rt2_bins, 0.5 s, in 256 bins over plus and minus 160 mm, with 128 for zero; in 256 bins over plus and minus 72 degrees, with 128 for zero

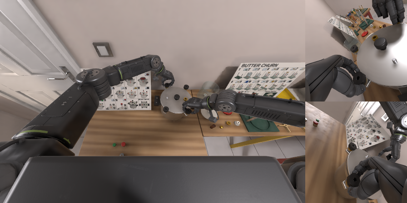R 379 -206 164, 0 0 -100, 56 83 -1, 29, tips 11 20 104, 20 62 105, 5 60 105, -8 34 52, -18 33 47. L 573 -97 166, 0 1 -100, -14 99 1, 29, tips 14 -20 105, 20 -62 105, 5 -61 105, -8 -34 53, -18 -33 48. Base. Head 0 58. Camera 124 -3 678, 53 0 -85, 0 -100 0

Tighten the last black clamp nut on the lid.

0 129 129 128 127 128 221 151 128 125 128 128 129 128 128 129 128 128 128 128 128 128 128 126 128 127 128 128 219 146 128 131 128 128 127 128 128 127 128 128 128 128 128 128 128 128 128 128 128 128
